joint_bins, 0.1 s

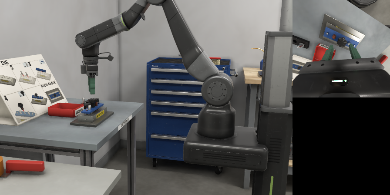R joints -1 40 73 0 67 150, 615 -59 135, 0 0 -100, -51 86 0, 52. Torso joints 464. Base. Camera 9 1271 428, 25 -94 -22, -97 -26 0

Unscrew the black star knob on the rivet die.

128 130 129 128 125 129 120 128 128 128 128
